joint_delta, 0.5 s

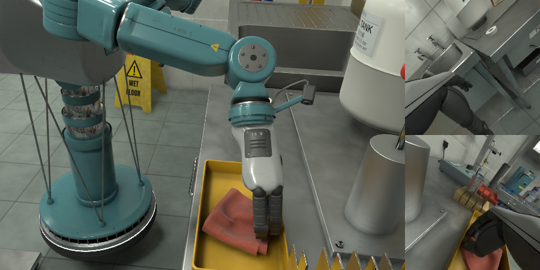R joints 83 60 -86 55 47 -70 101, 556 -661 881, 17 -6 -98, -4 -100 5, 15, tips 16 33 124, 21 63 125, 4 63 124. L joints 68 5 -92 123 24 -115 103, 345 -35 864, 0 0 -100, -100 0 0, 96, tips 15 12 123, 21 -106 124, 4 -106 125. Torso joints 270. Camera 474 -1013 1241, -5 84 -54, 100 8 4

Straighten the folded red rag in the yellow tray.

R498501500506499498505525t499485500i500507500m500512501 L500499500499500500500500
